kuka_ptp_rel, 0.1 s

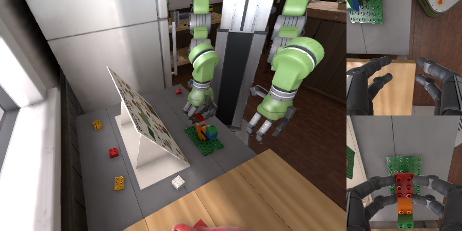R joints -18 4 48 61 122 145 0, 527 -58 83, 2 0 -100, -75 66 -2, 26, tips 18 -21 130, 18 21 129, -18 21 129, -18 -21 129. L joints -3 9 57 48 118 150 82, 572 173 130, 0 0 -100, -77 64 0, 46, tips 18 31 147, 18 -31 146, -18 -31 146, -18 30 146. Torso joints 648. Base. Camera 1031 68 559, -67 -33 -66, -39 92 -5

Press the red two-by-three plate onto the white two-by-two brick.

R: PTP_REL {A1 -0.02, A2 -0.06, A3 0.19, A4 -0.03, A5 -0.14, A6 0.17, A7 -0.12}
R: GRIP(32.2)
R: SET_thumb({thumb_x 0.1, thumb_y -1.4, thumb_z -0.1})
L: PTP_REL {A1 0.00, A2 -0.08, A3 0.07, A4 0.04, A5 -0.02, A6 0.03, A7 -0.02}
L: GRIP(45.8)
